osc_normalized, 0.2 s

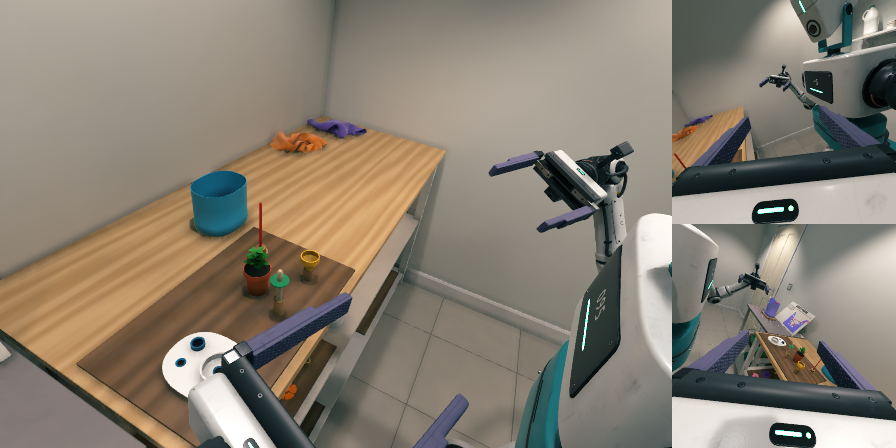R 283 -263 288, 46 88 -8, 85 -41 32, 128. L 312 212 302, -19 -98 -7, -98 20 -5, 128. Base. Camera 262 433 590, 41 -71 -57, -81 -57 12

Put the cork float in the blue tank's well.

[0.000, 0.000, 0.000, 0.000, 0.000, 0.000, -1.00, 0.000, 0.000, 0.000, 0.000, 0.000, 0.000, -1.00, 0.000, 0.000, 0.000]
